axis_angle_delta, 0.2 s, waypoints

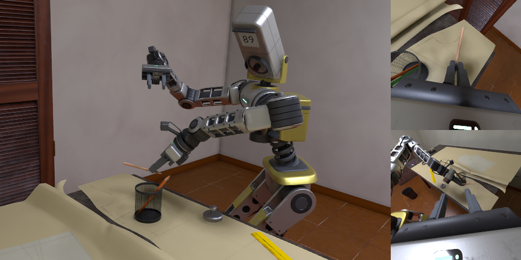R 456 -12 344, -6 91 -40, 100 7 0, 42. L 448 272 117, 66 -23 -71, -28 -96 4, 7. Camera 432 1474 562, -9 -96 -25, -100 7 7

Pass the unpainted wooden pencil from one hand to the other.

right position: 0.9 2.0 -1.3; rotation: -0.13 0.80 -0.59 9.3
left position: -0.6 -1.5 2.9; rotation: -0.41 -0.86 -0.30 3.3; gripper: 0.6
